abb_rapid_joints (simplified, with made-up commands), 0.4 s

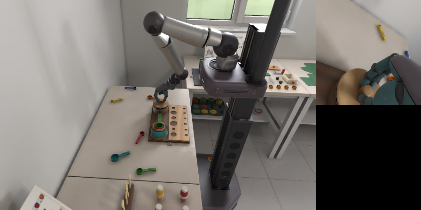R joints 0 75 -22 130 -13 -62 25, 359 -115 90, 0 -1 -100, 97 -26 0, 14, tips 15 33 124, 23 61 125, 5 62 125, -10 43 56, -22 41 51. Torso joints 889. Base. Camera 348 966 845, 2 -81 -59, -100 -4 2
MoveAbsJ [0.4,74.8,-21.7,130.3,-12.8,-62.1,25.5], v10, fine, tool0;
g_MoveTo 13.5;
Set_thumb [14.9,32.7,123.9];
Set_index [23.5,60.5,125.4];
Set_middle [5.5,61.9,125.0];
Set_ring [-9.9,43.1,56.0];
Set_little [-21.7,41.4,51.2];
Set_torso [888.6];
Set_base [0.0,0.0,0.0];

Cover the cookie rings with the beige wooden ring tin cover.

MoveAbsJ [0.3,75.2,-21.5,130.0,-12.5,-62.1,25.4], v10, fine, tool0;
g_MoveTo 0.6;
Set_thumb [16.3,49.7,117.9];
Set_index [21.9,50.9,122.3];
Set_middle [5.8,54.2,121.8];
Set_ring [-10.2,42.5,56.1];
Set_little [-21.0,40.7,51.2];
Set_base [-0.1,0.1,0.0];
